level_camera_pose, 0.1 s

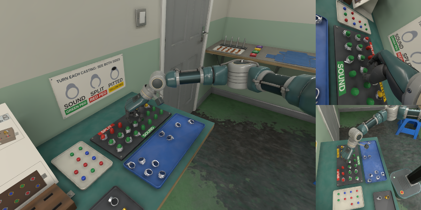R -99 506 640, -3 99 13, -96 0 -26, 14, tips 15 27 125, 15 67 126, 6 43 72, -10 41 63, -22 40 57. Base. Camera 550, 1 55 84, 100 -1 0
R475626410497599513404500474014t500500500i500500500m500500500r500500500l500500500 B500500500

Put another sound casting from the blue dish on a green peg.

R480623410497599512406501467018t500497500i500502500r500500501l500500501
